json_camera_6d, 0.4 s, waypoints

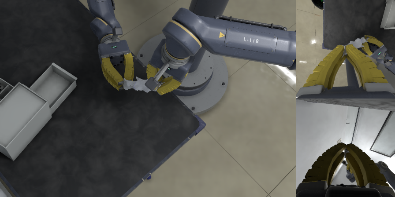R -70 -39 1140, 29 82 -49, 95 -20 23, 0. L 29 -35 1023, -23 45 86, -86 -51 4, 0. Camera 1115, 12 -44 -89
{"right": {"position": [-0.070, -0.039, 1.140], "rotation": [-0.095, 0.535, 0.839, 0.952, -0.197, 0.233], "gripper": 0.000}, "left": {"position": [0.029, -0.035, 1.023], "rotation": [-0.458, 0.732, -0.505, -0.860, -0.509, 0.042], "gripper": 0.000}}

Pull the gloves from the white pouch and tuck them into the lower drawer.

{"right": {"position": [-0.083, -0.049, 1.149], "rotation": [-0.093, 0.531, 0.842, 0.955, -0.192, 0.227], "gripper": 0.000}, "left": {"position": [0.032, -0.033, 1.017], "rotation": [-0.450, 0.730, -0.514, -0.864, -0.501, 0.044], "gripper": 0.000}}
